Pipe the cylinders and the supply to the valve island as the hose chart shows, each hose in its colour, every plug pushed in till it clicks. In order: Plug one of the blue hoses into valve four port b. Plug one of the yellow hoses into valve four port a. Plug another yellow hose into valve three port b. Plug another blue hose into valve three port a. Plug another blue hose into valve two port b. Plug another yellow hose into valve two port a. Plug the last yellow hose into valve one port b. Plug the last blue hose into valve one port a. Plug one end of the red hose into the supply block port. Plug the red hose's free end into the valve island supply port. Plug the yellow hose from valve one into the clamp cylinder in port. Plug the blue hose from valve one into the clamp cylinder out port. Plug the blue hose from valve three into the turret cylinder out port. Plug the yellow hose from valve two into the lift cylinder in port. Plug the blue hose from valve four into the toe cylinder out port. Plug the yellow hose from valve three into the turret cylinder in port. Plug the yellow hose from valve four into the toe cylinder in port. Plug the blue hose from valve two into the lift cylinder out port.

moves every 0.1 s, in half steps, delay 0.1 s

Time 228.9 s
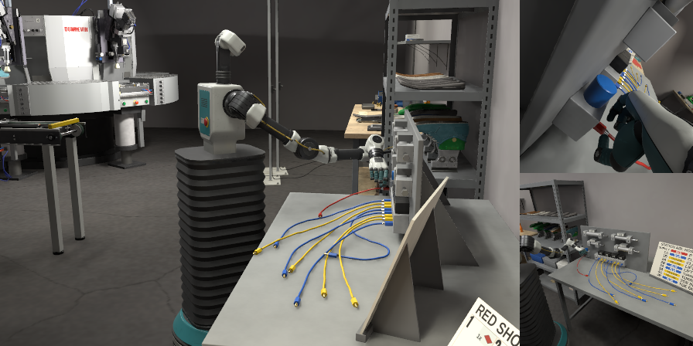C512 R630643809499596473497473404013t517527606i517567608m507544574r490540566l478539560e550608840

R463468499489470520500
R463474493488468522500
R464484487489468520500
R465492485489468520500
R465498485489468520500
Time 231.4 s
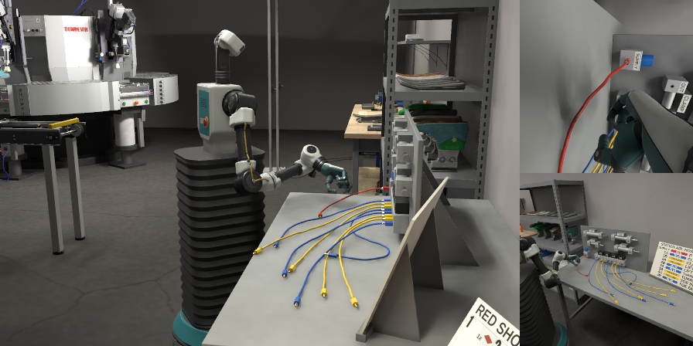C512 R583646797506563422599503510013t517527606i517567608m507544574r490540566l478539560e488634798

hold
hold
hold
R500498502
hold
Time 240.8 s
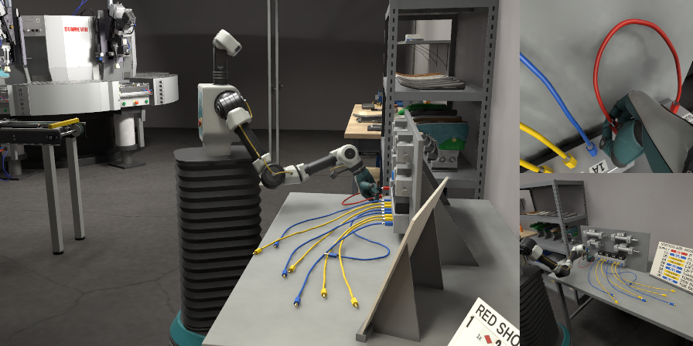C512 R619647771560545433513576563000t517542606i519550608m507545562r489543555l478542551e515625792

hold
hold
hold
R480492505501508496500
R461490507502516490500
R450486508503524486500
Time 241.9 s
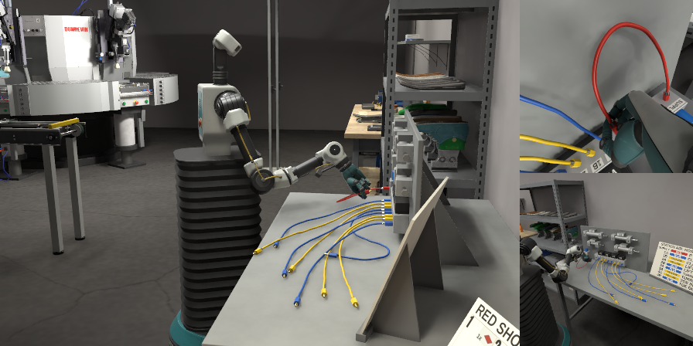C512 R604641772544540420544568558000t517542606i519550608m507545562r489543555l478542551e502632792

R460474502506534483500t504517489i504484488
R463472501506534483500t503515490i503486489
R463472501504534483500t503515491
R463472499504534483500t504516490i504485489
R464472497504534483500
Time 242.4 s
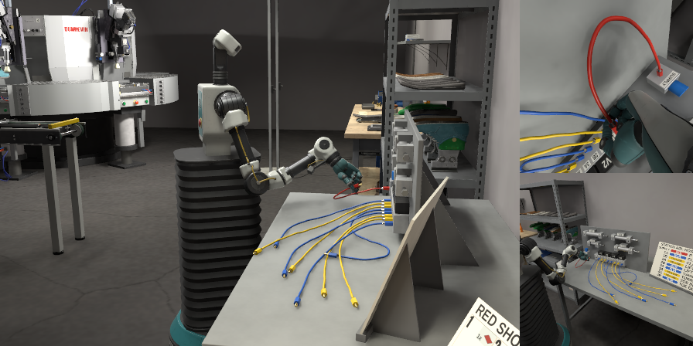C512 R594635771526540412568557546000t517542606i519550608m507545562r489543555l478542551e498634795

R464470495504534483500t503515490i503486489
R462470495506534483500
R464470489506534483500
R469476476504534483500
R474480463504534483500
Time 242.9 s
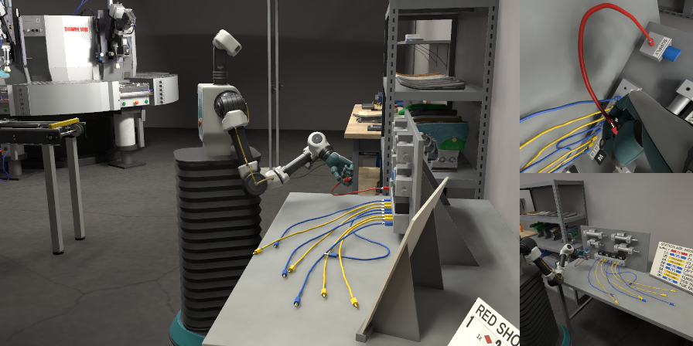C512 R584629769505542410587543525000t517542606i519550608m507545562r489543555l478542551e496635796

R470478457504534483500
R464474462506532485500
R474480479502520490500
R489488495t503516489i503485488
Rt503515490i503486489
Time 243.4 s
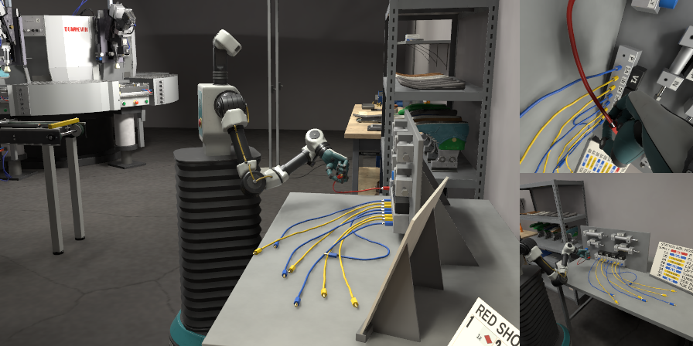C512 R576624760487547413596529501000t517542606i519550608m507545562r489543555l478542551e495631785

hold
hold
hold
R500498500
hold
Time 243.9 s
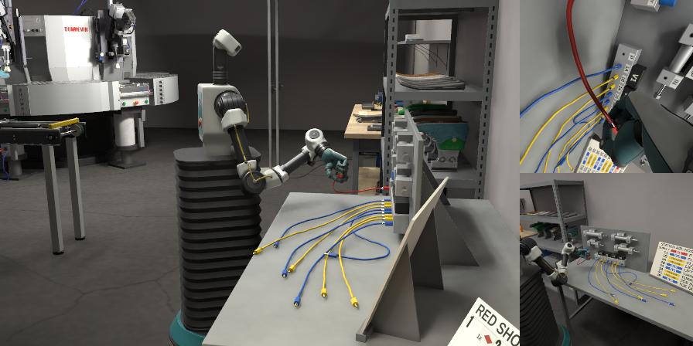C512 R575624760487547413596529501000t517542606i519550608m507545562r489543555l478542551e495631785

R500498502
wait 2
B500504500
B499516500
R499496506500500500500 B498530500
B497542501
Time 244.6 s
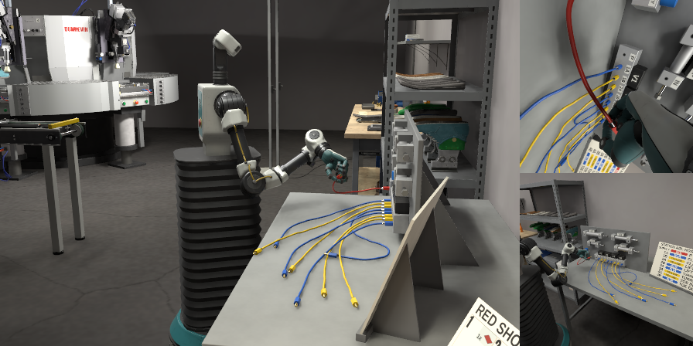C512 R575625761486547413596529501000t517542606i519550608m507545562r489543555l478542551e494631788

R496490516 B497547501
B498544501
B498534500
B499518500
hold
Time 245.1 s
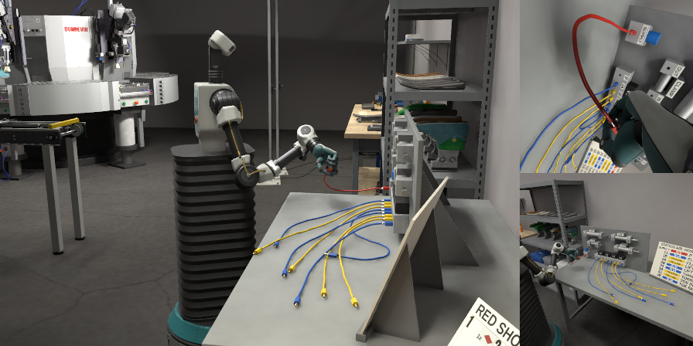C512 R569623786487546412596529501000t517542606i519550608m507545562r489543555l478542551e488631809

hold
hold
hold
hold
hold
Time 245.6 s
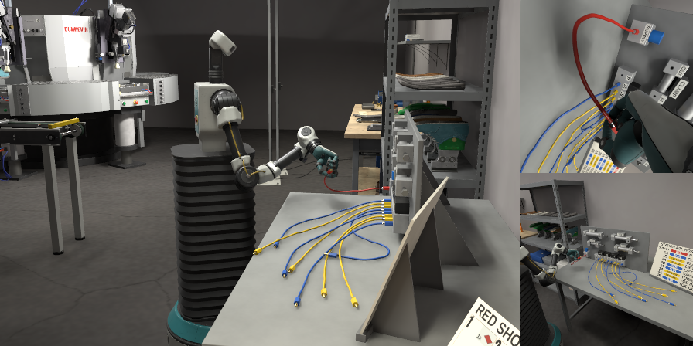C512 R569624784487547413596529501000t517542606i519550608m507545562r489543555l478542551e488631810

hold
hold
hold
hold
hold
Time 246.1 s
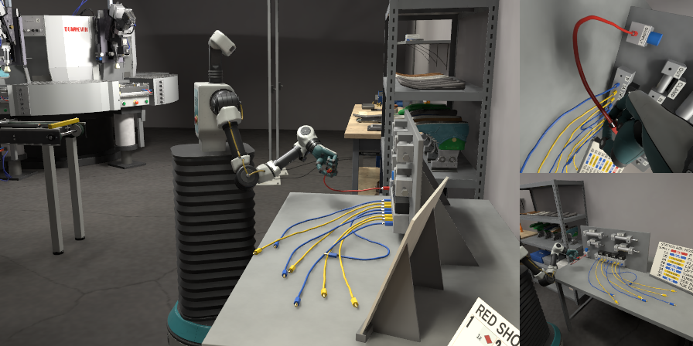C512 R569624785487547413596529501000t517542606i519550608m507545562r489543555l478542551e488631810

hold
hold
R475490492501512494500
R451488481503522488500
R448502478506528485500
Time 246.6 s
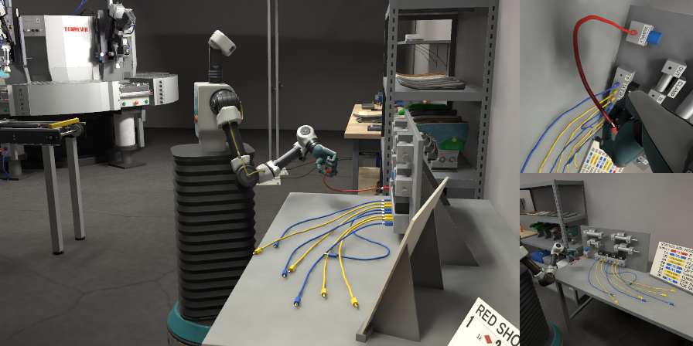C512 R566623783483548414596527496000t517542606i519550608m507545562r489543555l478542551e485630806

R457524483506530483500
R469540490506532483500
R481550495504532484500
R488558497504532484500
R490562498506530485500
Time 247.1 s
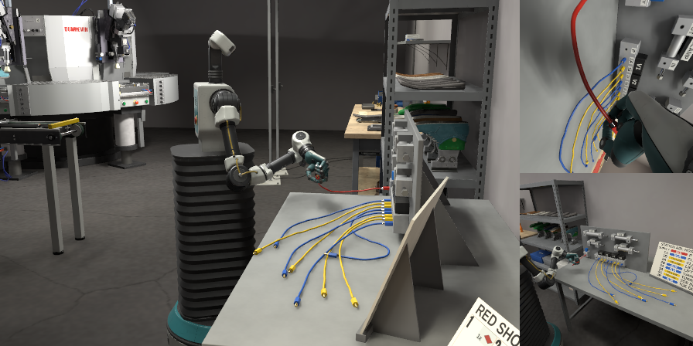C512 R556633780468556423595513470000t517542606i519550608m507545562r489543555l478542551e479631806

R492566498505526487500
R494568500502518490500
R498560501501508494500
R499552504
R500542502
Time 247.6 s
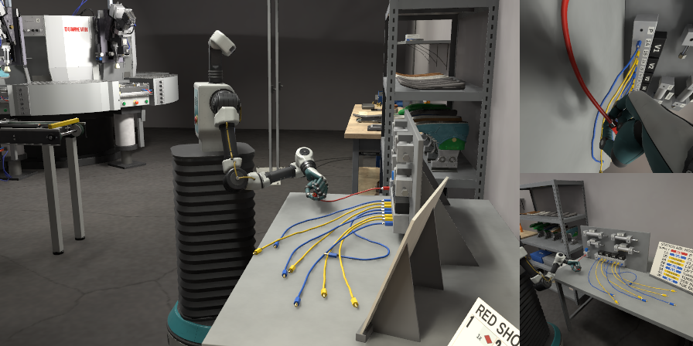C512 R555650779461562431589506455000t517542606i519550608m507545562r489543555l478542551e475634811

R500536502500500500500
R500526502
R500516502
R500508502
R500506502
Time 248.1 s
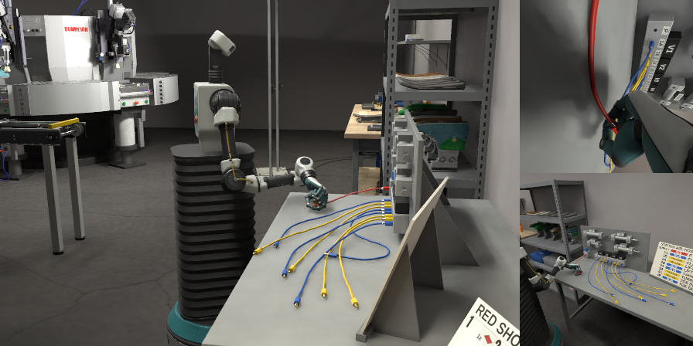C512 R555658780461562431589506455000t517542606i519550608m507545562r489543555l478542551e474635813

hold
hold
hold
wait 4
Rt503512492i503489491m500500501r500500501l501499501
Rt501502497i500501496m500500504r500498504
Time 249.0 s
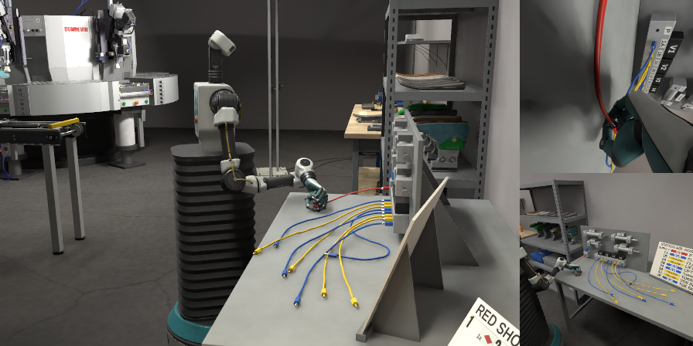C512 R555659780461562431589506455000t517542606i519550608m507545562r489543555l478542551e474635813

R500496502t500488501i498515499m499499509r501498507l501497505
Rt500484500i498519500m499499507r500498508l501498507
Rt500485500i498518499m500499507
Rt500490501i499511498m500500504r500499503l500500503
Rt500495501i499503500m500500505r500500502l500500502
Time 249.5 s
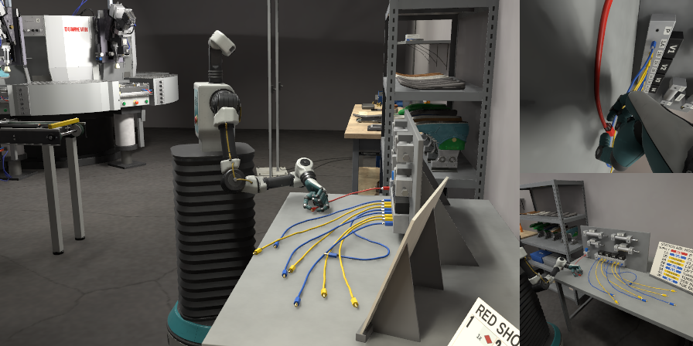C512 R555659780461562431589506455014t517528606i517569608m506544570r490541564l479539558e474635813

Ri500498501m500500503
hold
Ri500498500
hold
hold
